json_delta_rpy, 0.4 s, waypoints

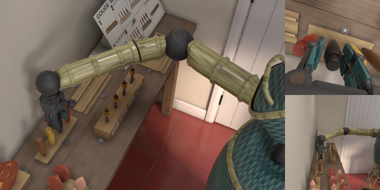R 774 247 106, 0 0 -100, -37 93 0, 44. Base. Camera -61 630 1497, 41 -41 -81, -68 -74 3

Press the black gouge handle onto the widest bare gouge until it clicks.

{"arm": {"position": {"x": 0.2, "y": -0.5, "z": -5.0}, "rotation": {"roll": 0.1, "pitch": -0.1, "yaw": -0.3}}}
